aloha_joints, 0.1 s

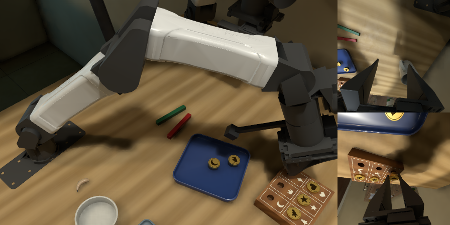R joints 31 49 53 53 91 0, 518 -24 47, 37 21 -91, -52 86 -1, 24. L joints 32 4 93 85 91 32, 254 155 154, -2 4 -100, 1 100 4, 75. Camera 555 -460 582, -43 54 -72, 78 63 0
[0.564, 0.066, 1.630, 1.482, 1.595, 0.556, 1.00, 0.545, 0.851, 0.930, 0.922, 1.581, -0.003, 0.32]

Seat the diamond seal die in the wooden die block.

[0.564, 0.066, 1.630, 1.482, 1.595, 0.556, 1.00, 0.545, 0.851, 0.939, 0.914, 1.581, -0.003, 0.29]
